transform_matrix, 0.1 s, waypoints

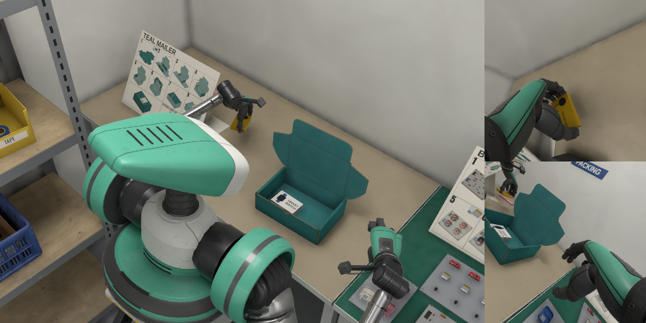R 433 -299 164, 45 27 -85, 74 43 52, 59, tips 15 10 124, 24 84 125, 7 84 125, -10 40 66, -22 39 60. L 643 319 121, 1 0 -100, -94 -35 -1, 73, tips 15 -5 124, 21 -93 126, 4 -93 125, -12 -93 122, -27 -89 109. Base. Camera -427 -555 1269, 55 46 -70, 64 -77 0
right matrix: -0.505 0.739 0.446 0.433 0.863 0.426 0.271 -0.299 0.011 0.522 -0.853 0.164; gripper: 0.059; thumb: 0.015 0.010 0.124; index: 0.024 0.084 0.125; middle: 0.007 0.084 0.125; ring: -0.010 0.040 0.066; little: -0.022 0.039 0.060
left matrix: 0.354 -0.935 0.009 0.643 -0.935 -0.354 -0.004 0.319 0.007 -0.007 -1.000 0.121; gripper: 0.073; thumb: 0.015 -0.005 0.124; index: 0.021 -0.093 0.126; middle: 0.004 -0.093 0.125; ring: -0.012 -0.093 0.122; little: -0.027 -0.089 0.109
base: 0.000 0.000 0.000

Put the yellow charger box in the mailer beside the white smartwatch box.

right matrix: -0.505 0.739 0.446 0.433 0.863 0.426 0.271 -0.299 0.010 0.522 -0.853 0.164; gripper: 0.060; thumb: 0.015 0.009 0.124; index: 0.024 0.085 0.125
left matrix: 0.352 -0.936 0.008 0.632 -0.936 -0.352 -0.002 0.311 0.005 -0.007 -1.000 0.122; gripper: 0.059; thumb: 0.015 -0.021 0.124; index: 0.021 -0.084 0.126; middle: 0.004 -0.088 0.125; ring: -0.013 -0.091 0.122; little: -0.027 -0.090 0.110
